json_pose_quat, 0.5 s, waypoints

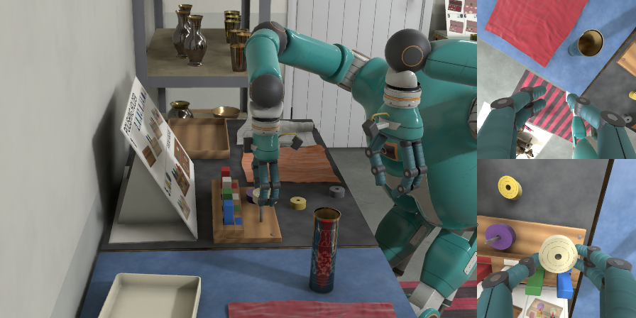R 572 10 89, 1 0 -100, 33 94 0, 45, tips 0 -30 145, 12 34 146, -12 30 146. L 518 320 225, 0 0 -100, 0 -100 0, 31, tips 0 25 145, 12 -24 147, -12 -24 147. Base. Camera 1267 964 661, -51 -77 -38, -84 55 1
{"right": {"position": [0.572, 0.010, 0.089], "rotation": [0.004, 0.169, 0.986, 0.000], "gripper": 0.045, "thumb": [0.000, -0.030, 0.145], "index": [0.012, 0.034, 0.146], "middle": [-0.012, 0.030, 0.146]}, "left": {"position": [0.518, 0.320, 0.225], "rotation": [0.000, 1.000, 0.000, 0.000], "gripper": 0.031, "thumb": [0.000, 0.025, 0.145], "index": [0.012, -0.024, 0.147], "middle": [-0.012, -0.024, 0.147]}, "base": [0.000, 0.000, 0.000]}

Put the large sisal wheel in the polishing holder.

{"right": {"position": [0.573, -0.001, 0.083], "rotation": [0.001, 0.169, 0.986, 0.006], "gripper": 0.030, "thumb": [0.000, 0.000, 0.133], "index": [0.012, 0.005, 0.138], "middle": [-0.012, 0.005, 0.138]}, "left": {"gripper": 0.032, "thumb": [0.000, 0.025, 0.146]}}
